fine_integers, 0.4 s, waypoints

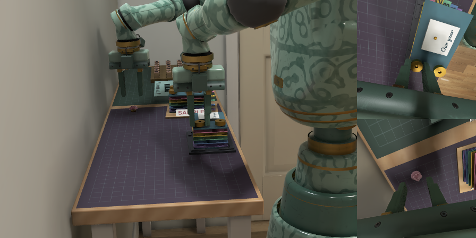R 508 -251 60, 0 0 -100, -97 26 1, 40. L 382 116 72, 0 0 -100, -99 13 0, 23. Base. Camera 589 1147 406, -15 -94 -30, -98 17 -5
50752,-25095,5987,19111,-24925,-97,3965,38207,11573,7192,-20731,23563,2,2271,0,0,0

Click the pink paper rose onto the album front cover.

50702,-25096,2797,19325,-24753,-103,3965,38218,11527,7386,-20733,23568,10,3274,-4,4,4
